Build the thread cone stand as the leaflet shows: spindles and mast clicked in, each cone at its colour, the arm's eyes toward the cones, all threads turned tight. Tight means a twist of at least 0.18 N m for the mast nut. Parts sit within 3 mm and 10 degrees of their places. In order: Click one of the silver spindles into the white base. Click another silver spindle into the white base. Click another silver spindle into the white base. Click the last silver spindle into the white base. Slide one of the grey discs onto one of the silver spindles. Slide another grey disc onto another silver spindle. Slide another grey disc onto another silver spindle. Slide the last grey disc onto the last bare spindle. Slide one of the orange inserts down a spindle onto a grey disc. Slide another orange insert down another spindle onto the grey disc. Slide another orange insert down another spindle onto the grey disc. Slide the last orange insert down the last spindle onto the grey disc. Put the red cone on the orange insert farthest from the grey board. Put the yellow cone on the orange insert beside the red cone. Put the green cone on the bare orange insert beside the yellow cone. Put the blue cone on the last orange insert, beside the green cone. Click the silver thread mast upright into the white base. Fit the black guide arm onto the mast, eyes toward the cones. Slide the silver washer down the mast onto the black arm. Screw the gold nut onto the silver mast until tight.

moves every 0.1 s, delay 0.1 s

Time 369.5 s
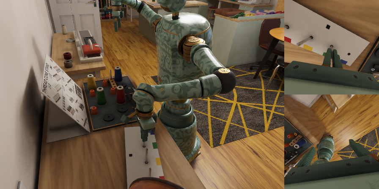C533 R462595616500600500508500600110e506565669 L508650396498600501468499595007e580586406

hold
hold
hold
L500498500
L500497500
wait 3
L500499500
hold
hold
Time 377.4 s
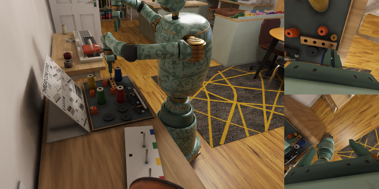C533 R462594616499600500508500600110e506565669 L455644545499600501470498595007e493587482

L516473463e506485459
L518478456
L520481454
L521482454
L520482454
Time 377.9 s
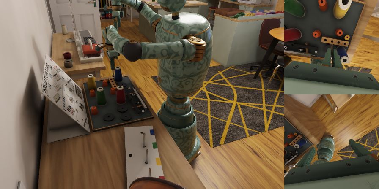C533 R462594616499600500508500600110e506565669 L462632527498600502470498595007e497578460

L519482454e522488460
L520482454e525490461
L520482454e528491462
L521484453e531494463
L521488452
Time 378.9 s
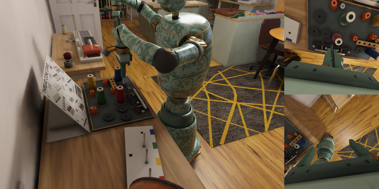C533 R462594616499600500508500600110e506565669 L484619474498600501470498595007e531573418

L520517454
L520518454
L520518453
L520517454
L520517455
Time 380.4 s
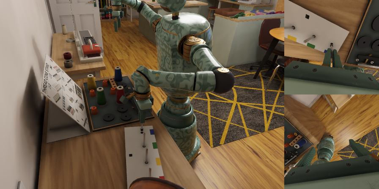C533 R462594616499600500508500600110e506565669 L506643417498600500470499595007e579586406

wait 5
L501501500
L501503501
L501504501
L500505500
L500505500
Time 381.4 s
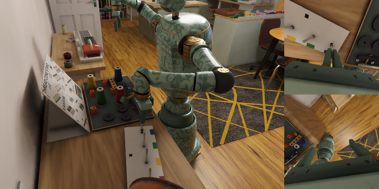C533 R463594616499600500508500600110e506565669 L506644417498600500470499595007e579586406

L501505500
L501505500
L500505500
L500505501
L501505501
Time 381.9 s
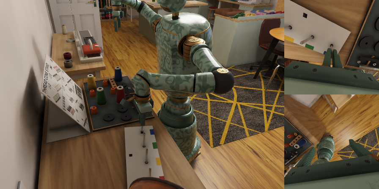C533 R463594616499600500508500600110e506565669 L506647417498600500470499595007e579586406

L501505500
L500505500
L500505500
L500506500
L500509500
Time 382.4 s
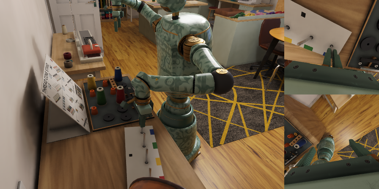C533 R463594616499600500508500600110e506565669 L506649417498600500470499595007e578587406

L500500499
L501499500
hold
hold
hold
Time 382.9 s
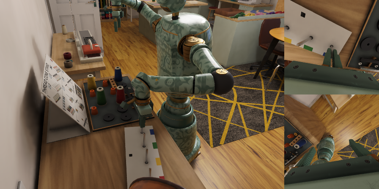C533 R462594616499600500508500600110e506565669 L506650417498600500470499595007e578587406

hold
L500498501
L500497501
hold
hold
hold
L501499501
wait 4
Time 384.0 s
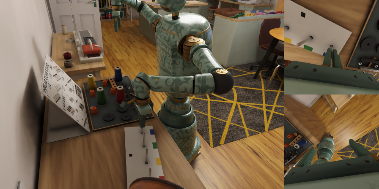C533 R462594616499600500508500600110e506565669 L506650417498600500470499595007e578587406

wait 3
L500499500500500500515
hold
hold
L501500500
L501497500
L500486501
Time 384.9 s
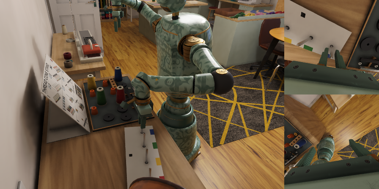C533 R462594616499600500508500600110e506565669 L506649417498600500470499595022e578587406

L498473504500501500500
L494465510500504500500
L490467516500510499520
L485482523500521499500
L482499527500529500536
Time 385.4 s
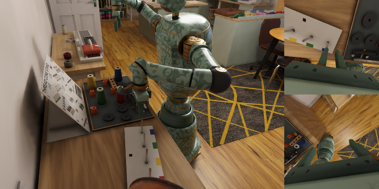C533 R463594616499600500508500600110e506565669 L503635422498600500481500598039e575585406

L481509528500533500500
L482512527500533499509
L482513528500533499500
L482515528501531500500
L483516527501525501500
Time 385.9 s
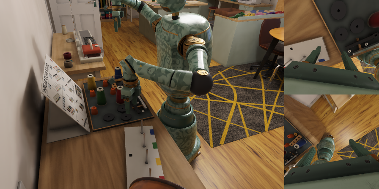C533 R462594616499600500508500600110e506565669 L493640438500600500542500591069e560588406

L484516525500517501500
L488515519500509500500
L492512513
L496506507
hold
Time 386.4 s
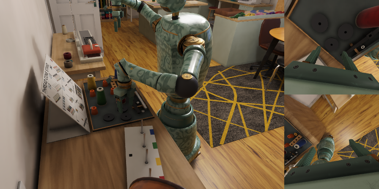C533 R462594616499600500508500600110e506565669 L486648449500600501561499579069e548594409

L501500500
hold
hold
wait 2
L500509499
L500520499
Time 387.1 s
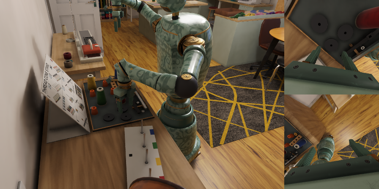C533 R462594616499600500508500600110e506565669 L486648449499600501561500580069e548594410

L500525499499500501500e500507501
L500525499
L500520500
L500515500
L500508500
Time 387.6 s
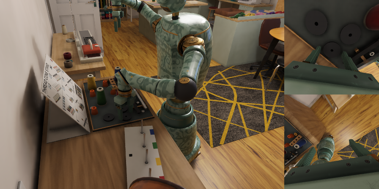C533 R462594616499600500508500600110e506565669 L486661448499600500561501580069e548598410

L501502500
hold
hold
L500500500500500500460
L500500500500500500460
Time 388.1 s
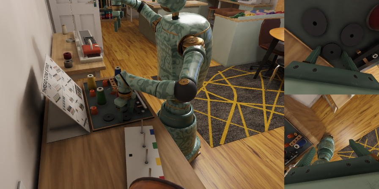C533 R463594616499600500508500600110e506565669 L486663448498600500561501580069e548599410

L501499500500500500460
L501499500500500500490
L500500500500500500490
L500500500500500500490
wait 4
L501488498
L502476494
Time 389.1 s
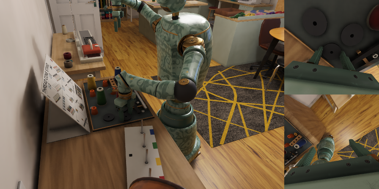C533 R462594616499600500508500600110e506565669 L486663448499600500561501580056e548599410

L506469482500497500500
L510467470500495500500
L512467463500493500500
L513468460500491499500
L513468459500490499500
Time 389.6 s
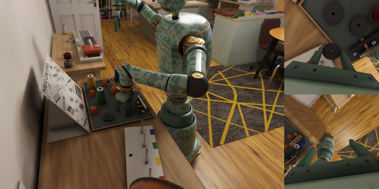C533 R463594616499600500508500600110e506565669 L490645434498600500554501584056e557592407

L513471458500490500500
L514479455500488500500
L515487452500487500500
L515494451499487500500
L516497450499487500500
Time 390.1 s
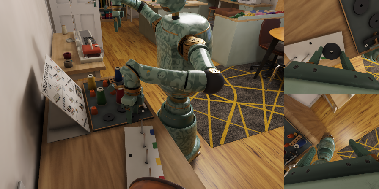C533 R463594616499600500508500600110e506565669 L497634409498600501534500594056e569586406

L516499450499486500500
L515499449499486500500
L515500449499487500500
L516500450499487500500
L516499449499488500500
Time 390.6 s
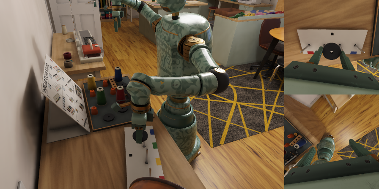C533 R462594616499600500508500600110e506565669 L505633381498600501509500600056e574586406

L515500451499489500500
L513502455499492500500
L511504462499495500500
L508508473
L505510483498499500500
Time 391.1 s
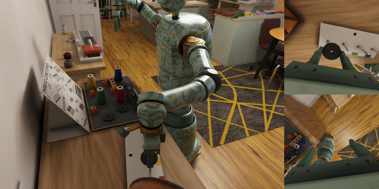C533 R462594616499600500508500600110e506565669 L511634359498600501494499600056e567587406

L502507492
hold
hold
hold
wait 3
L500504500501500499500
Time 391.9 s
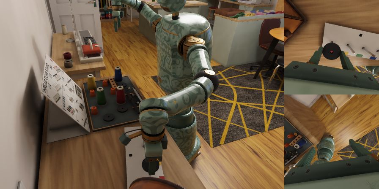C533 R462594616499600500508500600110e506565669 L513637354498600499493501600056e565588406

L500509500
L500511500500500499500
L500511500
L500515500
L500521500e499503500
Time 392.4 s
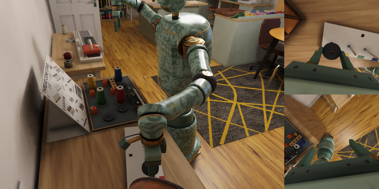C533 R462594616499600500508500600110e506565669 L512642354499600500493500600056e564589406

L500525500
L501525500
L501523500
L501519500
L500514500
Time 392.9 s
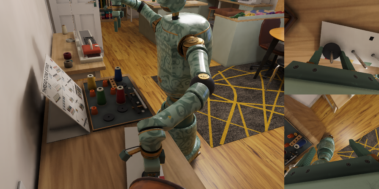C533 R462594616499600500508500600110e506565669 L512654354499600500493500600056e562592406

L500510500
L500505500
hold
hold
L500499500500500500511
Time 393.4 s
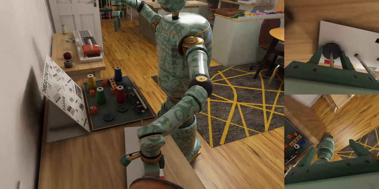C533 R463594616499600500508500600110e506565669 L512660354499600500493500600056e561594407

hold
hold
hold
L501498501
L501488501
L500475502
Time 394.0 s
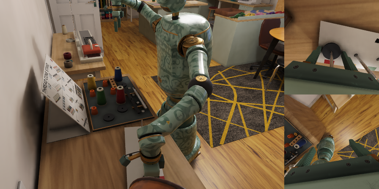C533 R462594616499600500508500600110e506565669 L512660354499600500493500600067e562594407

L497463507
L494455512
L489456520
L485463528
L480480537
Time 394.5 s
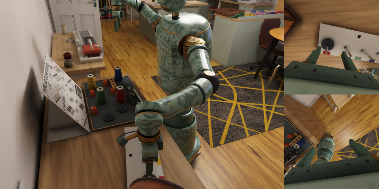C533 R463594616499600500508500600110e506565669 L509640359499600499493500600067e566588406

L477495544
L474504548501500500500
L474507548501500501503
L474507548e490499500
L474507549
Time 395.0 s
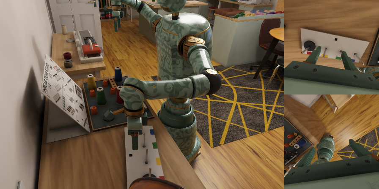C533 R463594616499600500508500600110e506565668 L499636380499600499493501600067e567587406

L473507549
L474507548
L474507547
L474507548
L475507547
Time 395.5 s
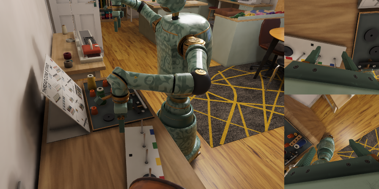C533 R463594616499600500508500600110e506565668 L483640409499600500493500600070e557588407

L475506546
L475506547
L475506546500500501500
L477508541
L481510535
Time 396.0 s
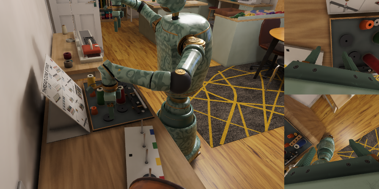C533 R462594616499600500508500600110e506565668 L470644435499600500493500600070e540590412

L487511525
L492510516
L496506508
hold
hold
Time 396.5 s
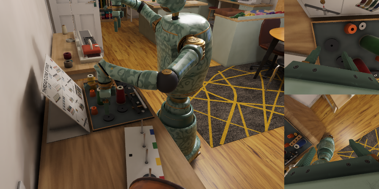C533 R462594616499600500508500600110e506565668 L463649447499600500493500600070e531593417

hold
hold
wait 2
L501509500
L501520500
L501525500
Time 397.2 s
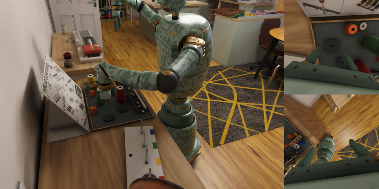C533 R463594616499600500508500600110e506565668 L463652447498600500493500600070e531594417

L500523500
L500520500
L501515500
L501507500
hold
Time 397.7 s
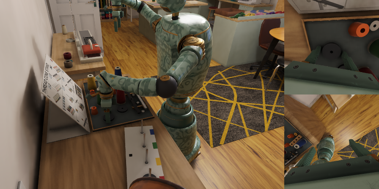C533 R462594616499600500508500600110e506565668 L463663447498600500493499600070e531600418

L500499500
L500500500500500500460
L500500500500500500460
L501499500500500500460
L501499500500500500490
L500500500500500500490
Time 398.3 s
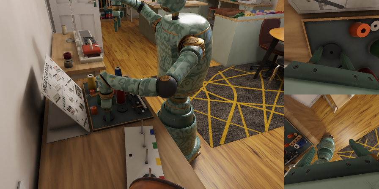C533 R462594616499600500508500600110e506565668 L463663447498600500493499600056e531600418

L500500500500500500490
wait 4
L502489497
L506479492
L513475481
L521476471
L525479464
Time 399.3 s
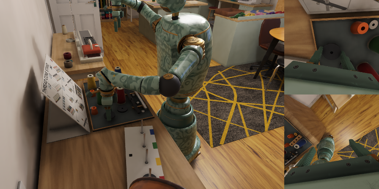C533 R462594616499600500508500600110e506565668 L465657444498600500493500600056e535596416

L527482461
L527483460
L527483460
L528483460
L528483460
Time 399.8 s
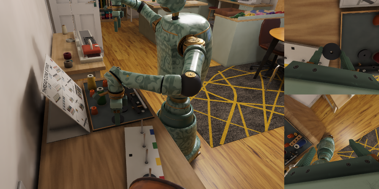C533 R462594616499600500508500600110e506565669 L478646424498600501493499600056e552591408

L527483461
L527483461
L528484460
L528486460
L528490459
